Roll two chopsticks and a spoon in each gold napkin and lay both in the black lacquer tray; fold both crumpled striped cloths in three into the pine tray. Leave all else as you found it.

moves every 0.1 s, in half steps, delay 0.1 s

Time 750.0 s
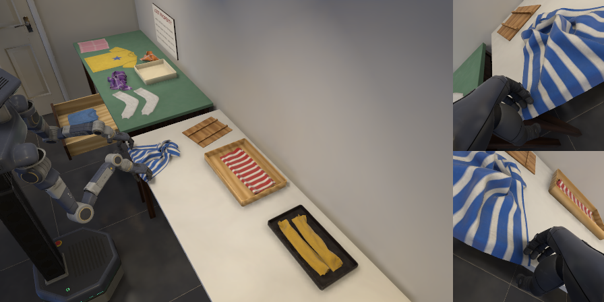C541 R382832570504600500587496549036t515522624i521573626m504572625r487573621l472574609e329804487 L344832633502600503414504450036t515479624i521428625m504428626r487427622l472425609e242796623

R496504497509498485500 L494502497509500485500
R494504497512498480500 L494504499510500479500
R492504497514498478500 L492506497512500476500
R492506497514498476500 L492506497514500476500
R494508497515498474500 L494508497514500476500
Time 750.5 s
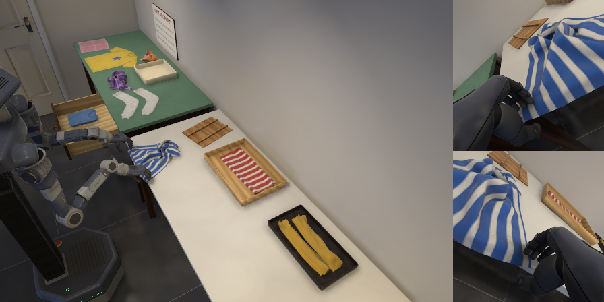C541 R381833570520597510585478549036t515522624i521573626m504572625r487573621l472574609e316808484 L343833633519597512416523451036t515479624i521428625m504428626r487427622l472425609e234801612

R496508497517500474500 L494508499515500474500
R496508497516500476500 L494508499515500474500e464500472
R499508496514500476500 L494508499514500476500e469496479
R501508496514500476500 L496508499512500478500e476500472
R500508498514500476500 L498506500512500478500e480498484
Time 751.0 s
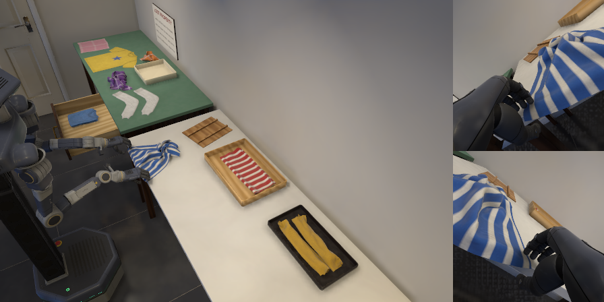C541 R382835570541588523576453544036t515522624i521573626m504572625r487573621l472574609e291809487 L343835634541588525424548456036t515479624i521428625m504428626r487427622l472425609e225803602

R498506498512500480500e439486534 L498506500512500480500
R499506496509500483500 L498506500509502483500
R499508494509500485500 L498504500509500485500
R498508500508498487500e427446632 L498504500508500487500
R497506504508496487500e451436642 L498506500508500487500
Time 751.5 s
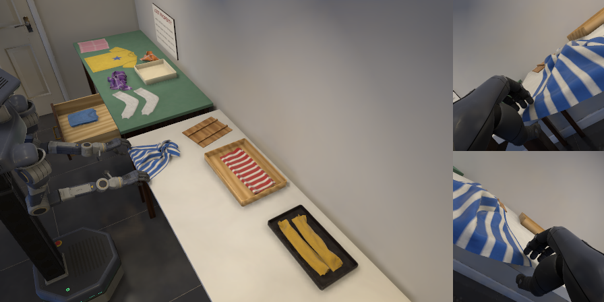C541 R382837570555578531567437539036t515522624i521573626m504572625r487573621l472574609e273804500 L343837634555577532433563461036t515479624i521428625m504428626r487427622l472425609e221802600

R500502502509500485500e481440621 L498508500506500487500
R500502500508500487500e499460575 L500508498506500487500e502494523
R501504496506500491500 L501506496506500491500e503490529
R501508496503500492500 L499504496505500493500
R499508496503500494500 L498504498503500494500e504492525
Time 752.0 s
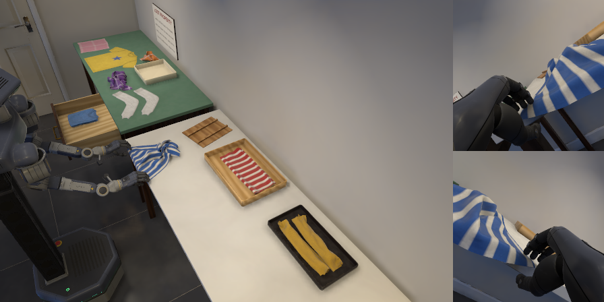C541 R382839571562569536560428535036t515522624i521573626m504572625r487573621l472574609e268791526 L344839634562569536440572465036t515479624i521428625m504428626r487427622l472425609e221800604

R498504498503500496500 L498504498503500494500e506494525
R500502498503500496500 L500502498e505496517
hold
R499500496
hold
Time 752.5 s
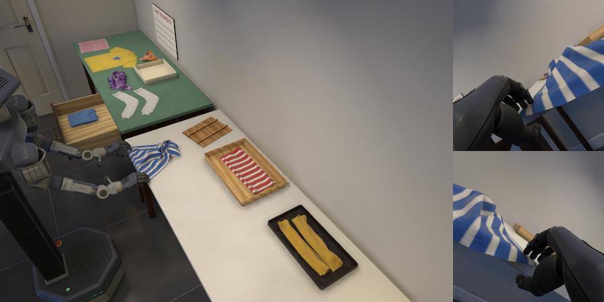C541 R382840571564567538557425534036t515522624i521573626m504572625r487573621l472574609e269791527 L344840634564567537442574466036t515479624i521428625m504428626r487427622l472425609e222799609

hold
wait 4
R502496500t500505500i500493500m500495500r500495500l500495500 L504494501t500495500i500505500m500505500r500505500l500505500
R504494501 L510490504e509498510
R506494501t500505500i500493500m500495500r500495500l500495500 L511490504i500505500m500506500r500505500l500505500e511496516
R506494501t500504500i500493499m500495500r500495500l500495500 L510492504t500496500i500505500m500506500r500505500l500505500e510498514
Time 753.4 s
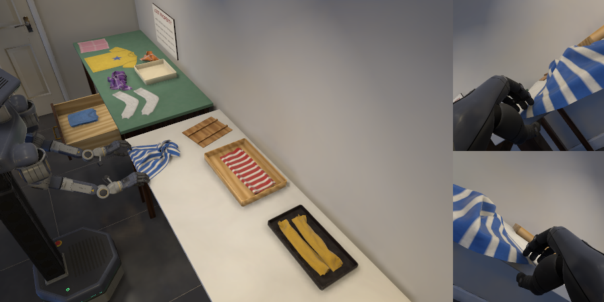C541 R383839571564567538557425534029t515525624i521568626m504568625r487569621l472571609e269791527 L345839635564567537442574466029t515475624i521432626m504431626r487431622l472429609e223799610

R504496501t500504500i500493499m500495500r500495500l500495500 L508494501t500496500i500505500m500506500r500505500l500505500e507500507
R502496500t500504500i500494500m500495500r500495500l501495500 L506494501t500496500i500506500m500506500r500505500l500505500
R500496498t500504500i499494500m500495500r500495500l501494500 L502494500t500496500i500506500m500506500r500505500l500505500
R499494496t500504500i499494500m500495500r500495500l500495500 L498494498t500496500i500506500m500506500r500505500l500506500e500494512
R499494496t500504500i500492499m500495500r500495500l500495500 L496492497t500496500i500506500m500506500r500505500l500506500e501490518
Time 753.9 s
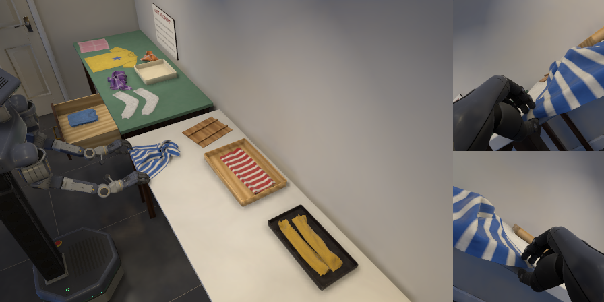C541 R384838572564567538557425534016t515531624i521561626m504561625r487562621l473563609e269791527 L347837636564567537442574466015t515470624i521440626m504440626r487438622l472436609e224798611

R496494497t500505500i500492499m500495500r500495500l500495500 L497494495t500496500i500506500m500506500r500505500l500506500e499490516
R494494497t500505500i500492499m500495500r500495500l500495500 L497494495t500496500i500506499m500506499r500505500l500506500e498494510
R495494495t499505500i500493499m500494500r500495500l500495500 L495494495t500495500i500506499m500506499r500505500l501506500
Rt499505500i500493499m500494500r500495500l500495500 Lt500495500i500506499m500506499r500505500l501506500
R498496498t500506499i500494498m500494499r500495500l500494500 L498496498t500494500m500505500r500506500l500505500
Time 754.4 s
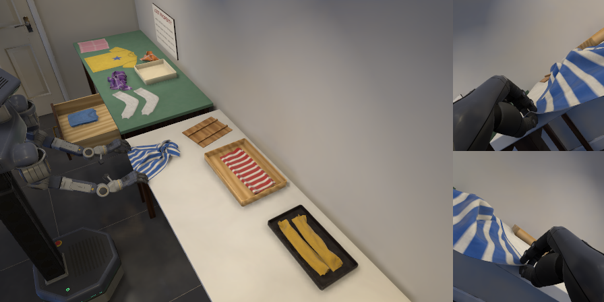C541 R383836571564567538557425534001t515537625i521553626m504553626r487554622l472555609e268791526 L346836636564567537442574466001t515464625i522448625m504449626r487446622l472446610e224796615

R498496498t500507499m500494499r500495500 Lt500493500r501505500
Rt500508498i499496499m500497499 L498498498t500493498m500503499
Rt501515495i499492497m501496498 Lt501485495i498508497m501505497
Rt502522492i498489495m501494496 Lt502479492i498512495m501507496r500501500
Rt502522492i498487495 Lt502477491i498512495m501507496
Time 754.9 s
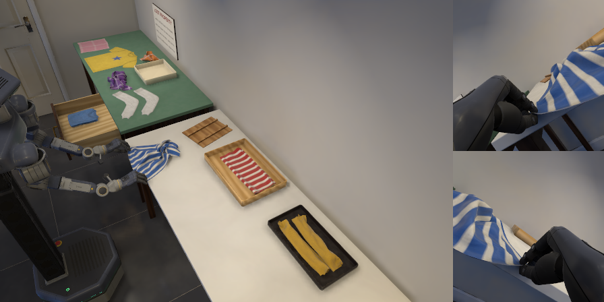C541 R383836571564567538557425534000t515538625i522551626m504549626r487548622l472549609e268791526 L345836635564567538442574466000t514464626i522450626m504451627r488452622l472451610e223796615

hold
hold
Lt503477492
hold
Re498508487
Re498514475
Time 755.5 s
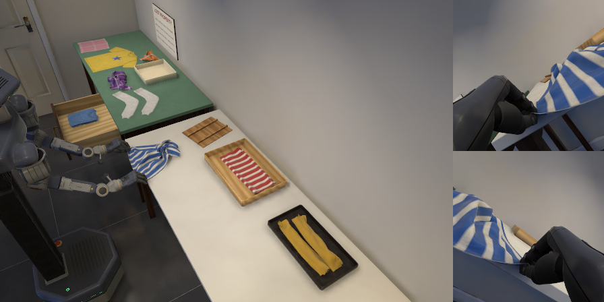C541 R383836571564567538557425534000t515538625i521551626m504549625r487547622l472549609e268791526 L345836636564567538442574466000t514463625i521450626m504451626r488453622l472451610e223796615

Re498516473
R500494498 L500494498i499513495
R502488498500500502500 L500488498
R502476500 L502476500498500502500e497494508
R504466501498500502500 L504466501497500504500e499488518
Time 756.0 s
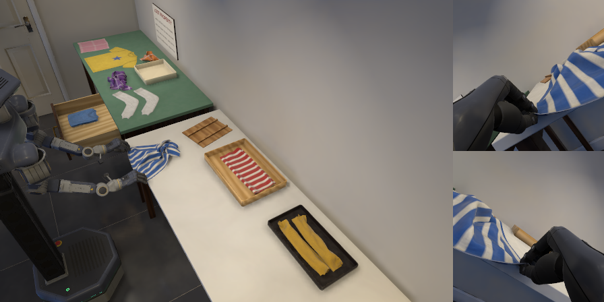C541 R383835571564567538558426534000t515539625i521551626m504549625r487547622l472549609e267794521 L346835635564567538442574466000t515463626i522450625m504451626r488453622l472451610e223796615

R506462501497500504500 L506460501e501488518
R506458501497500504500 L508456501500500502500
R510452502 L510452504497500504500
R514444502500502502500e573560379 L513444506
R519434507500502502500 L519436509500500502500
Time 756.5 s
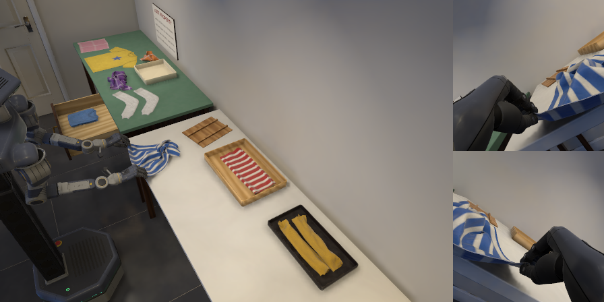C541 R385824572562569536560428535000t515539625i521551626m504549625r487547622l472549609e270800508 L347824637562570536440572465000t515463626i522451625m504451626r488453622l472451610e223794618

R524426514500500502500 L522428512500500502500e520488528
R528424515497500504500 L526422515500500502500
R528420515497500504500e676502435 L528418517500500502500
R528418513e658482464 L528414515
R528412515 L526414513
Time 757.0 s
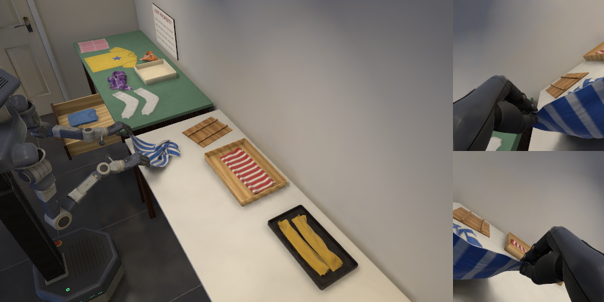C541 R391805576561571535562430536000t515538625i521551626m504549625r487547622l472549609e307809482 L354805641560571535438570464000t515463626i522451625m504451626r488453622l472451610e229789628

R527412511 L524414514
R524412512500500500500 L524414514e542444554
R526412513 L524414514500500500500
R526412513 L526412515
R526412513e581446526 L524410514e540432539
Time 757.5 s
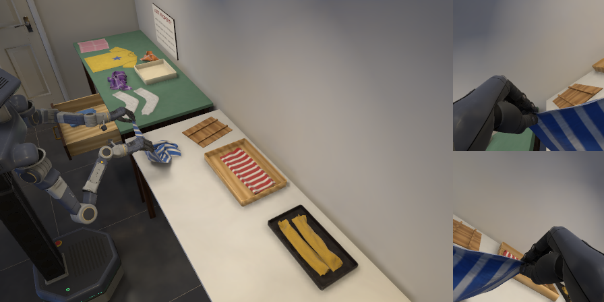C541 R399782580560572535562430536000t515538625i521551626m504549625r487547622l472549609e338800484 L361782645560572535438570464000t515463626i522451625m504451626r488453622l472451610e240774643

R525410510e577442527 L522410512e538428537
R523410508e566442530 L520412512e535430530
R519414509e555444532 L520414512e532434524
R519414509e550442531 L518414511e530436517
R517412509500500498500e546440530 L517412509e526436515
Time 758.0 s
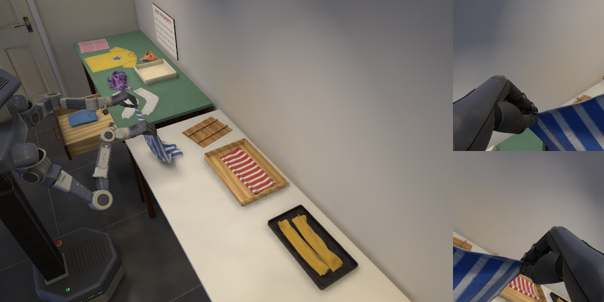C541 R405758584560572535562431536000t515538625i521551626m504549625r487547622l472549609e357785491 L368758649560572535438569464000t515463626i522451625m504451626r488453622l472451610e249756652

R517408507503500496500e542438529 L515408509500500498500e523436508
R517406507 L515404509503500496500e521436508
R515404507503500496500 L515404509503500494500e522440504
R513404506503500494500 L515406507e524442502
R513410504e514464513 L513410506503500496500e521446497
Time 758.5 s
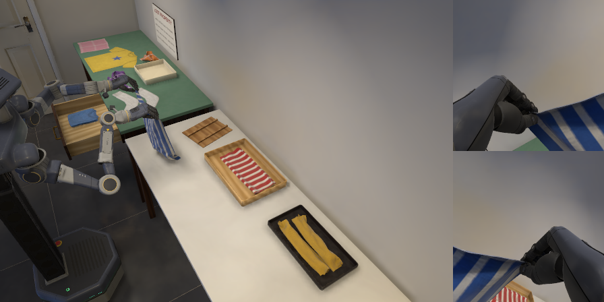C541 R410733587561570536561429535000t515538625i521551626m504549625r487547622l472549609e368768500 L373733652562570536439571465000t515463626i522451625m504451626r488453622l472451610e255738655

R511416504503500496500e516442523 L511414506503500494500e519450495
R509428506503500496500 L507428505503500494500
R510436504 L508438503
R506452501503500496500 L506454501502500498500
R502470498 L502468500
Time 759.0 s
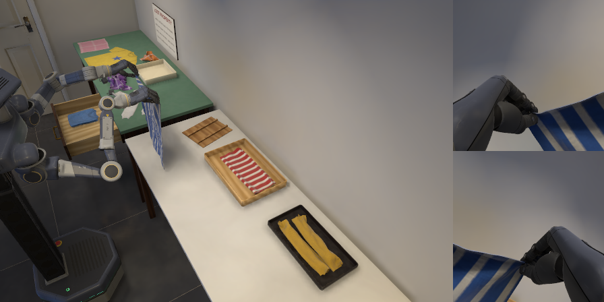C541 R414712589564568537558426534000t515538625i521551626m504549625r487547622l472549609e372753505 L377712654564568537441574466000t515463626i522451625m504451626r488453622l472451610e259726654

R500484498 L500482500500500498500
hold
hold
hold
hold
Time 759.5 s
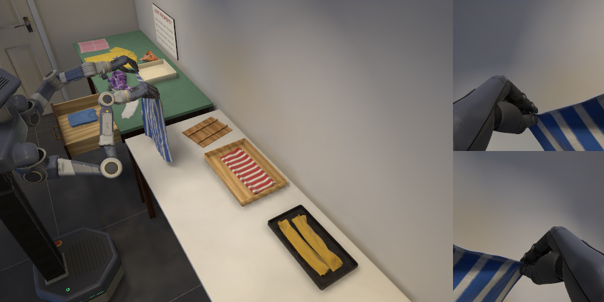C541 R415708589564567538558426534000t515538625i521551626m504549625r487547622l472549609e372750507 L377708654564567537442574466000t515463626i522451625m504451626r488453622l472451610e260724653

hold
hold
hold
hold
hold
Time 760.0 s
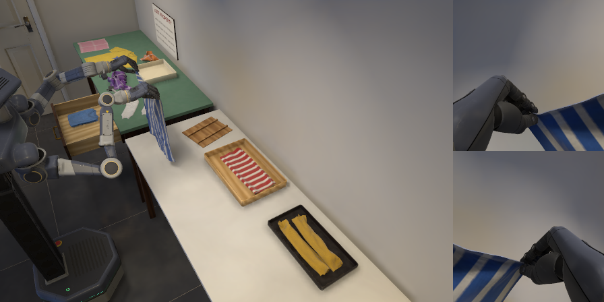C541 R415708589564567538558425534000t515538625i521551626m504549625r487547622l472549609e372750507 L377708654565567537442574466000t515463626i522451625m504451626r488453622l472451610e260724654

hold
hold
hold
hold
hold
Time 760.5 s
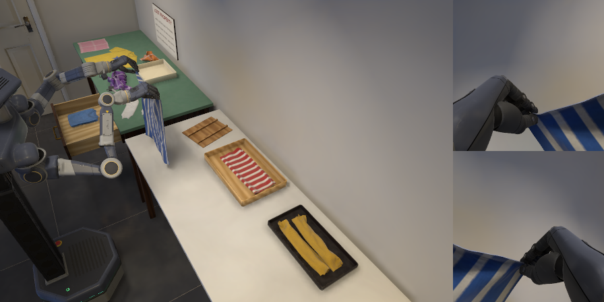C541 R415708589564567538558425534000t515538625i521551626m504549625r487547622l472549609e372750507 L377708654564567537442574466000t515463626i522451625m504451626r488453622l472451610e260724654

hold
hold
hold
hold
hold
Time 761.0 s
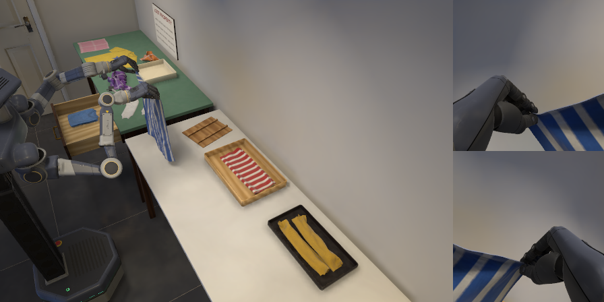C541 R415708589564567538558425534000t515538625i521551626m504549625r487547622l472549609e372750507 L377708654564567537442574466000t515463626i522451625m504451626r488453622l472451610e260724654

hold
hold
hold
hold
hold
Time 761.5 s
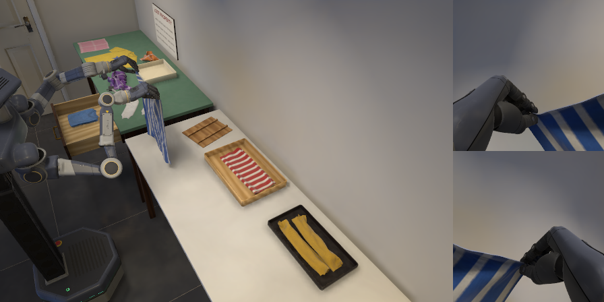C541 R415708589564567538558425534000t515538625i521551626m504549625r487547622l472549609e372750507 L377708654564567537442574466000t515463626i522451625m504451626r488453622l472451610e260724654

hold
hold
hold
hold
hold
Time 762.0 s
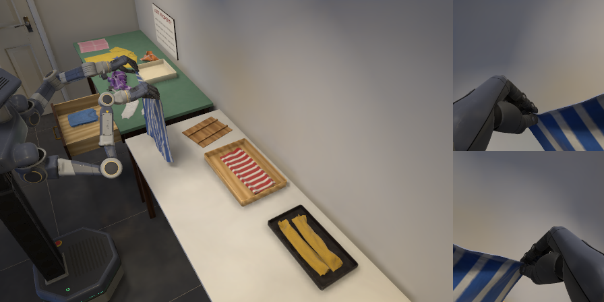C541 R415708589564567538558425534000t515538625i521551626m504549625r487547622l472549609e372750507 L377708654564567537442574466000t515463626i522451625m504451626r488453622l472451610e260724654

hold
hold
Le508508499
Le516528501
Le524542500
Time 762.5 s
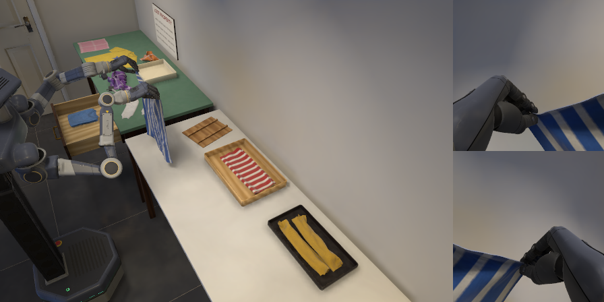C541 R415708589564567538558425534000t515538625i521551626m504549625r487547622l472549609e372750507 L377708654565567537442574466000t515463626i522451625m504451626r488453622l472451610e261724654

hold
hold
hold
hold
B502496500
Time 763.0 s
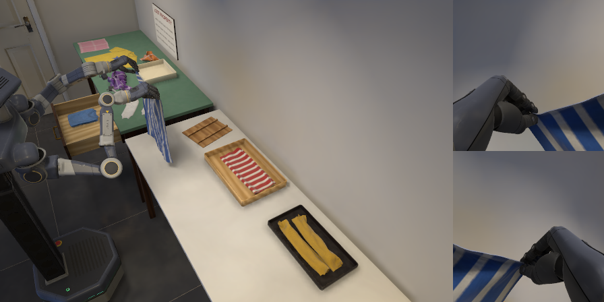C541 R415708589564567538558426534000t515538625i521551626m504549625r487547622l472549609e372750506 L377708654565567537442574466000t515463626i522451625m504451626r488453622l472451610e263730654

B506489500
B510481500
B514473501
B518465501
B522458501
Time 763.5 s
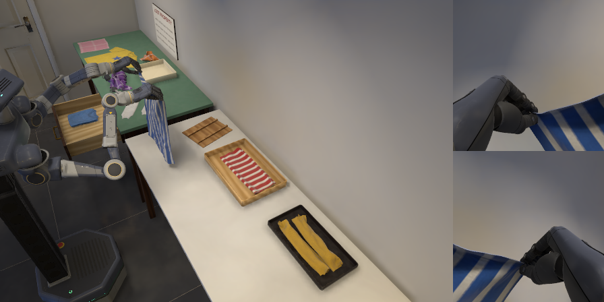C541 R421708585564567538557425534000t515538625i521551626m504549625r487547622l472549609e379750502 L384708651565567537442574466000t515463626i522451625m504451626r488453622l472451610e271729649

B525453500
B528448501
B530444501
B531441501
B531440501
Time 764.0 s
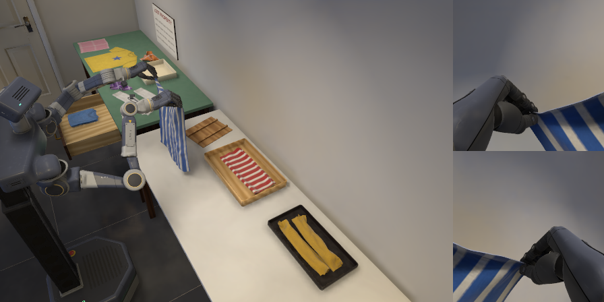C541 R447708570564567538557425534000t515538625i521551626m504549625r487547622l472549609e405750487 L409708635564567537442574466000t515463626i522451625m504451626r488453622l472451610e295729633

B532439501
B532440501
B531442501
B529445501
B528448501
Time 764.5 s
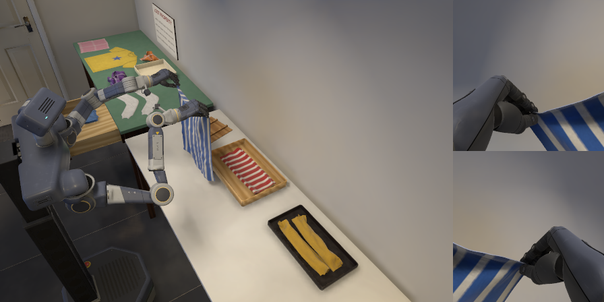C541 R478708550564567538557425534000t515538625i521551626m504549625r487547622l472549609e436750468 L440708615564567537442574466000t515463626i522451625m504451626r488453622l472451610e326729614

B525453501
B522459501
B518466500
B514473500
B510481500
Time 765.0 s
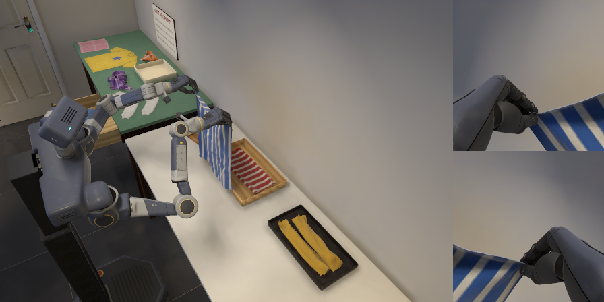C541 R502708536564567539557426534000t515538625i521551626m504549625r487547622l472549609e460750453 L464708601564567538442574466000t515463626i522451625m504451626r488453622l472451610e349729599

B506489501
hold
hold
hold
hold
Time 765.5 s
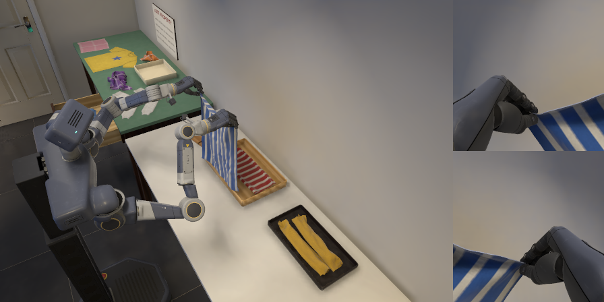C541 R506708533564567539557425534000t515538625i521551626m504549625r487547622l472549609e465750450 L468708598564567538443574466000t515463626i522451625m504451626r488453622l472451610e354729596

hold
hold
hold
hold
hold
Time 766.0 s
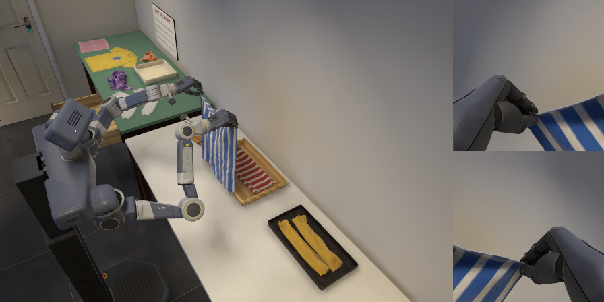C541 R507708533564567538557426534000t515538625i521551626m504549625r487547622l472549609e465750450 L468708598564567538442574466000t515463626i522451625m504451626r488453622l472451610e354729596

hold
hold
hold
hold
hold
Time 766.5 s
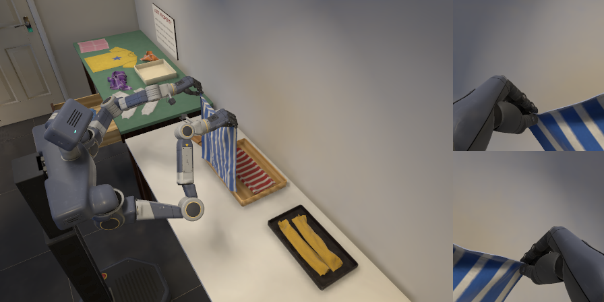C541 R506708534564567538557425534000t515538625i521551626m504549625r487547622l472549609e465750450 L468708598564567538443574466000t515463626i522451625m504451626r488453622l472451610e354729596

hold
hold
hold
hold
hold
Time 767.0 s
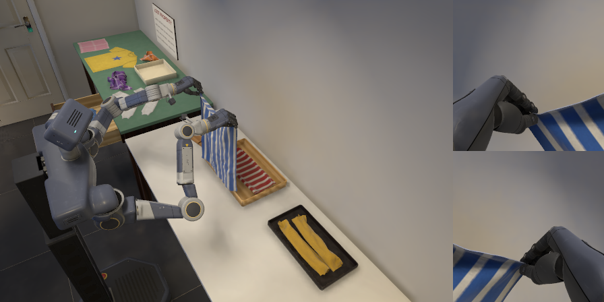C541 R506708534564567538557425534000t515538625i521551626m504549625r487547622l472549609e465750450 L468708598564567538443574466000t515463626i522451625m504451626r488453622l472451610e354729596

hold
hold
hold
hold
hold
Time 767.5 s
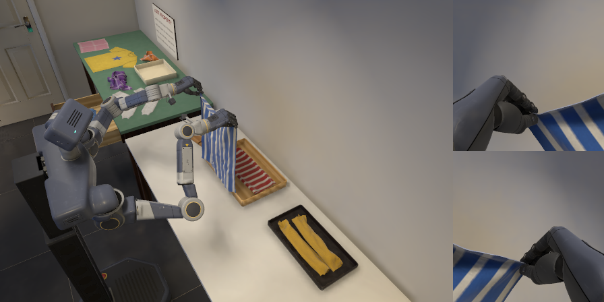C541 R506708534564567538557425534000t515538625i521551626m504549625r487547622l472549609e465750450 L468708598564567538443574466000t515463626i522451625m504451626r488453622l472451610e354729596

hold
hold
hold
hold
hold
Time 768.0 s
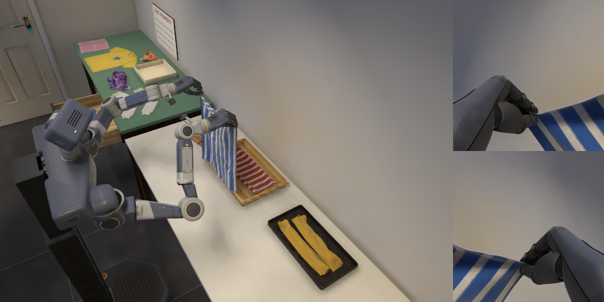C541 R506708534564567538557425534000t515538625i521551626m504549625r487547622l472549609e465750450 L468708598564567538443574466000t515463626i522451625m504451626r488453622l472451610e354729596

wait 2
R497498495 L497498495 B501500500
R495498493 L495498493 B502501500
R493500493 L493498493 B504501500
R491500492 L491500492 B505501500
R490500490 L488500490 B507501500
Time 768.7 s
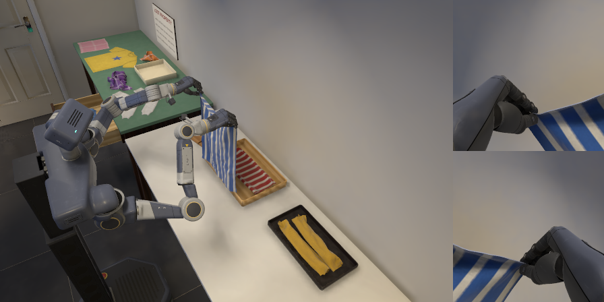C541 R506708533564567539557425534000t515538625i521551626m504549625r487547622l472549609e466751451 L468708598564567538443574466000t515463626i522451625m504451626r488453622l472451610e355729597

R486498485 L486498485 B508502499
R485498483 L485498483 B509503499
R483498483 L483498483 B510503500
R479498482 L479498482 B512503500
R477498482 L477498482 B513503500
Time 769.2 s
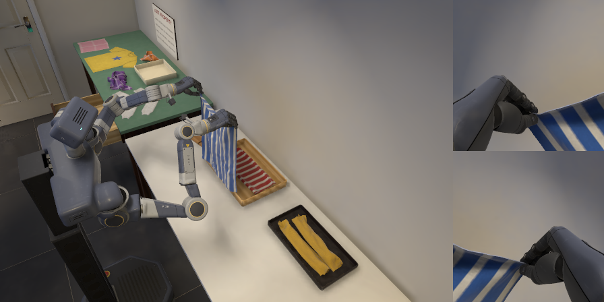C541 R506708533564567538557425534000t515538625i521551626m504549625r487547622l472549609e469752452 L468708598564567538443574466000t515463626i522451625m504451626r488453622l472451610e356730600

R479500480 L479498478e487494502 B514503499
R479500478 L477500478 B514503500
R478498476 L476498476 B515503500
R474498475 L474498475 B515504500
R474498475 L474498475 B516504499
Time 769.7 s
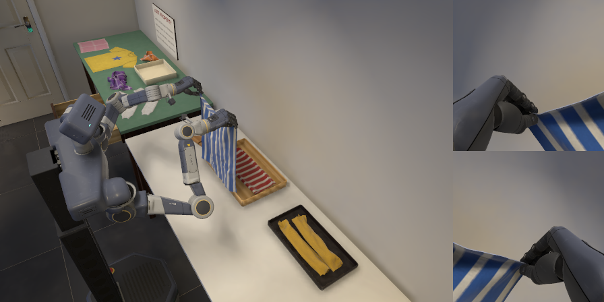C541 R506708533564567538557425534000t515538625i521551626m504549625r487547622l472549609e475753456 L468708598564567538443574466000t515463626i522451625m504451626r488453622l472451610e359729606

R473500477e502500488 L473500477 B516504499
R473500477 L473498477 B516504499
R476498476 L476498476 B516504500
R474498475 L474498473e494492499 B516504500
R474498475 L474498475e492490499 B516504500
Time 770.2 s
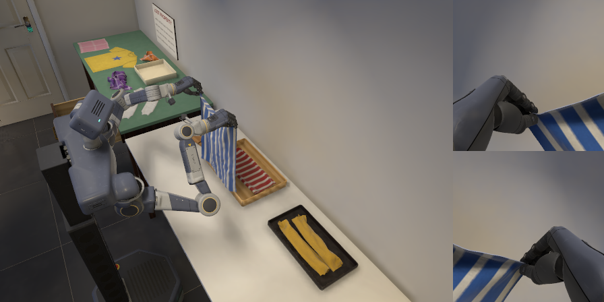C541 R506708533564567538557425534000t515538625i521551626m504549625r487547622l472549609e481753460 L468708598564567537442574466000t515463626i522451625m504451626r488453622l472451610e363729613

R476498476 L475498478e492490499 B515503499
R477498478 L475498478e496496499 B514503499
R477498478500498500500 L477498478e496496499 B514503500
R477498480 L477498478500498500500 B513503500
R481500482 L479500482 B512503500
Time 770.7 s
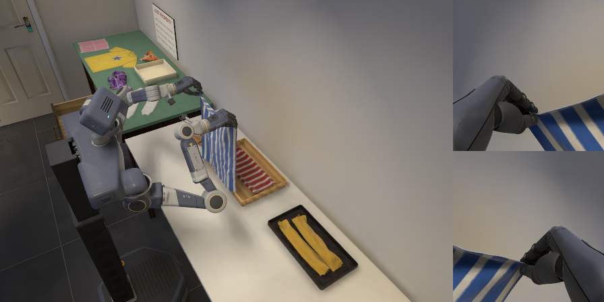C541 R506708533564566539557425534000t515538625i521551626m504549625r487547622l472549609e488753464 L468708598564567537442574466000t515463626i522451625m504451626r488453622l472451610e367727618

R483498483 L483500483 B511503499
R483498483 L484498485 B510503499
R484498487 L484498485 B509502500
R488500488 L486498487 B507501500
R490498490 L490498488 B506501500
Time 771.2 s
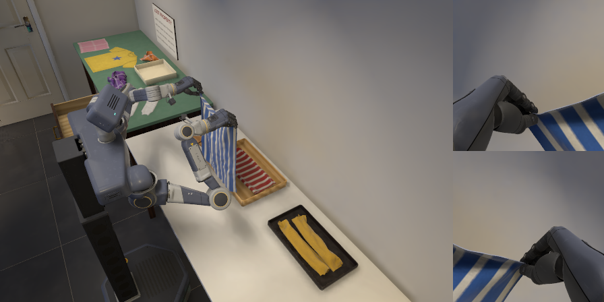C541 R506708533564567539557425534000t515538625i521551626m504549625r487547622l472549609e492753467 L468708598564567538443574465000t515463626i522451625m504451626r488453622l472451610e371726623

R491498490 L491498490 B504501500
R493498493 L493498493 B503501500
hold
hold
hold
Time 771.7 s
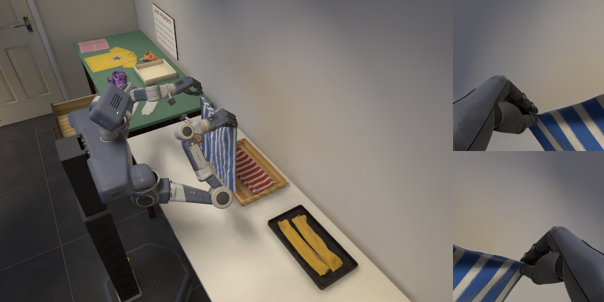C541 R506708533564567539557425534000t515538625i521551626m504549625r487547622l472549609e494753468 L468708598564567538443574466000t515463626i522451625m504451626r488453622l472451610e372726624

hold
hold
hold
hold
hold
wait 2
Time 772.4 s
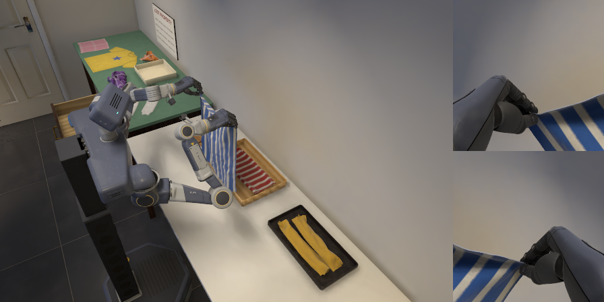C541 R506708533564567539557425534000t515538625i521551626m504549625r487547622l472549609e494753468 L468708598564567538443574466000t515463626i522451625m504451626r488453622l472451610e372726624

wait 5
R497502495 L497502495
R495508493 L495506495
R493514491 L495514493
R494518489500502500500 L493518491
R494522487 L494522489500502500500
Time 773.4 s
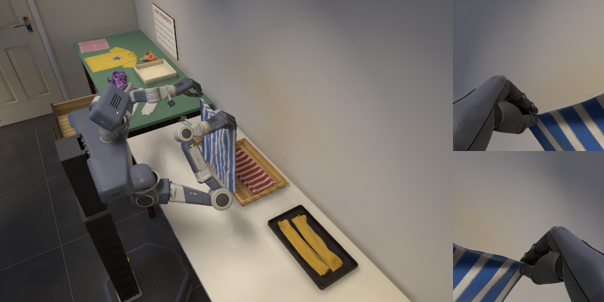C541 R505710532564567539557425534000t515538625i521551626m504549625r487547622l472549609e493755468 L467710597564567538443574466000t515463626i522451625m504451626r488453622l472451610e372727624

R494524489 L494524489
R493524491 L495524491
R495524493500502500500 L497524493
R499524496 L498522498e491512503
R500522498 L500522500
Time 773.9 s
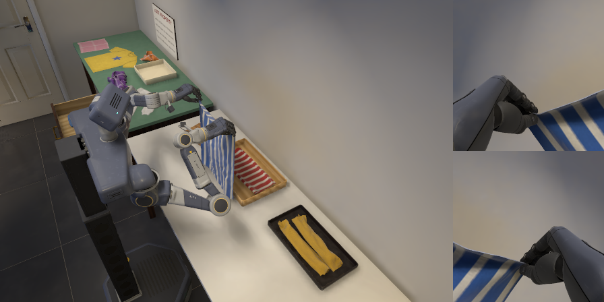C541 R505717530564567538558425533000t515538625i521551626m504549625r487547622l472549609e491761465 L467717596564567537442574466000t515463626i522451625m504451626r488453622l472451610e372731624

R502520500 L500518500
R504514501 L504514501
R508508503 L508508503
R511504506 L513504506
R518502511 L518500511
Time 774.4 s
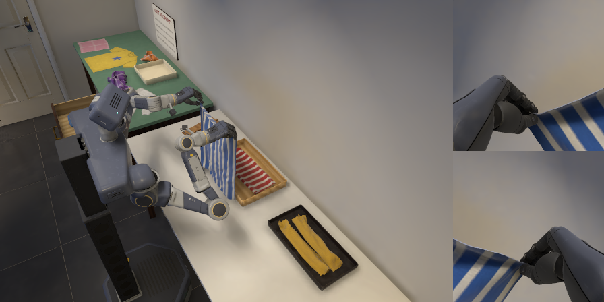C541 R506721531564567537558426533000t515538625i521551626m504549625r487547622l472549609e490766463 L468721597564567537442574466000t515463626i522451625m504451626r488453622l472451610e371734625

R524500514 L524500512
R528500515e499500496 L528500515
R530500515e501500492 L530500517
R530500515 L530500517
R530500515 L528500515e513498498
